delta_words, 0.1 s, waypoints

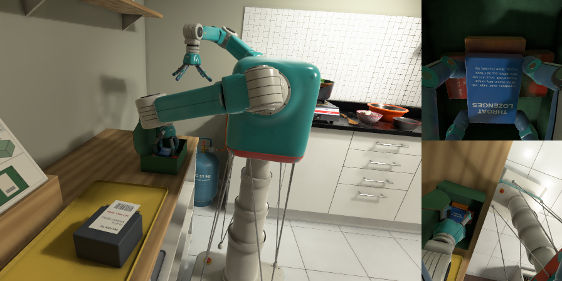R -80 162 1127, 1 100 0, 86 0 -52, 126, tips 0 -105 99, 104 0 100, 0 104 100, -104 0 100. L -167 451 961, 0 100 -1, -77 -1 -63, 72, tips 0 45 123, 39 0 123, 0 -41 123, -41 0 123. Base. Camera 1303, 3 37 93, 100 -7 0

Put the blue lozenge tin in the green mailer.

R right 0 ccw 1t500500500i501500499m500502498r499500499 L down 3 near 1 cw 1 tipright 1 close 14t500492499i489504498m495514498r518504496 B500500500
